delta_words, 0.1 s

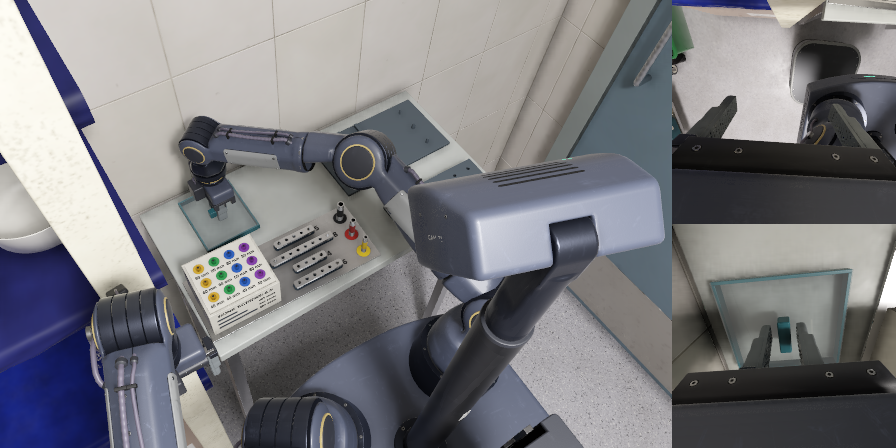R -214 1054 713, 0 100 0, 55 0 -83, 29. L -195 821 252, 0 100 0, 86 0 52, 110. Base. Camera 1944, 3 84 54, 100 -4 0

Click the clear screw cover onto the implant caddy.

R right 0 tipaway 0 close 29 L right 0 tipaway 0
